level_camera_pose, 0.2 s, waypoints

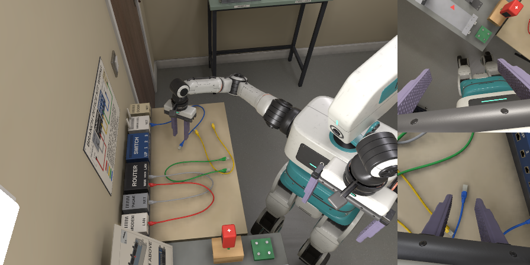R -124 1095 832, -6 99 -13, -90 0 43, 44. L 286 698 283, 0 100 0, -73 0 69, 128. Base. Camera 2075, -3 79 61, 100 4 0
R469774458494599487410500543044 L572674321500600500427500569128 B500500500

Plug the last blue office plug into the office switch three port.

R469774458494599487410500543030
